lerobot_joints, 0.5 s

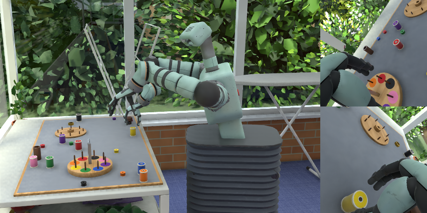R joints 114 26 -88 108 101 -114 160, 472 50 75, 0 0 -100, 97 -25 0, 43, tips 13 12 105, 20 67 106, 5 67 105. L joints -25 103 59 124 111 -82 66, 452 360 212, 0 0 -100, -100 0 0, 81, tips 13 10 103, 18 -89 104, 3 -90 105. Torso joints 140. Base. Camera 136 1830 634, 11 -96 -25, -99 -11 0
{"right_j1.pos": 113.9, "right_j2.pos": 26.4, "right_j3.pos": -88.1, "right_j4.pos": 108.2, "right_j5.pos": 101.5, "right_j6.pos": -114.3, "right_j7.pos": 160.4, "right_grip.pos": 53, "right_thumb_x.pos": 12.7, "right_thumb_y.pos": 11.8, "right_thumb_z.pos": 104.6, "right_index_x.pos": 19.8, "right_index_y.pos": 67.3, "right_index_z.pos": 105.6, "right_middle_x.pos": 5.2, "right_middle_y.pos": 67.2, "right_middle_z.pos": 105.1, "left_j1.pos": -24.8, "left_j2.pos": 102.7, "left_j3.pos": 59.0, "left_j4.pos": 124.3, "left_j5.pos": 110.8, "left_j6.pos": -81.8, "left_j7.pos": 66.1, "left_grip.pos": 100, "left_thumb_x.pos": 12.7, "left_thumb_y.pos": 10.3, "left_thumb_z.pos": 103.3, "left_index_x.pos": 17.8, "left_index_y.pos": -89.0, "left_index_z.pos": 104.3, "left_middle_x.pos": 3.4, "left_middle_y.pos": -89.5, "left_middle_z.pos": 105.3, "t1.pos": 140.1, "forward.pos": 0.0, "left.pos": 0.0, "turn_left.pos": 0.0}

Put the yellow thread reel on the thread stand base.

{"right_j1.pos": 111.3, "right_j2.pos": 24.6, "right_j3.pos": -90.5, "right_j4.pos": 107.5, "right_j5.pos": 97.2, "right_j6.pos": -113.3, "right_j7.pos": 161.6, "right_grip.pos": 39, "right_thumb_x.pos": 12.8, "right_thumb_y.pos": 17.9, "right_thumb_z.pos": 104.6, "right_index_x.pos": 19.8, "right_index_y.pos": 60.5, "right_index_z.pos": 105.6, "right_middle_x.pos": 5.2, "right_middle_y.pos": 61.0, "right_middle_z.pos": 105.1, "left_j1.pos": -24.8, "left_j2.pos": 102.7, "left_j3.pos": 59.0, "left_j4.pos": 124.3, "left_j5.pos": 110.8, "left_j6.pos": -81.9, "left_j7.pos": 66.1, "left_grip.pos": 100, "left_thumb_x.pos": 12.7, "left_thumb_y.pos": 10.3, "left_thumb_z.pos": 103.3, "left_index_x.pos": 17.8, "left_index_y.pos": -89.0, "left_index_z.pos": 104.3, "left_middle_x.pos": 3.4, "left_middle_y.pos": -89.5, "left_middle_z.pos": 105.3, "t1.pos": 140.1, "forward.pos": 0.0, "left.pos": 0.0, "turn_left.pos": 0.0}
